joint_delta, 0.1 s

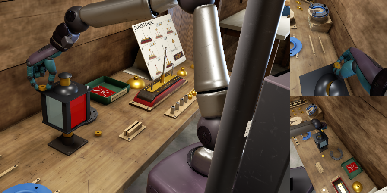R joints 7 28 37 87 9 41 -43, 545 265 231, -1 0 -100, 49 87 0, 9, tips 16 29 125, 15 63 125, 7 44 65, -9 41 58, -21 40 52. Torso joints 646. Camera -295 596 665, 65 -60 -46, -64 -76 8

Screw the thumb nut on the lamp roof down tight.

R500500500499500500500491t500508498i501493498m500501499r499501500l499502500
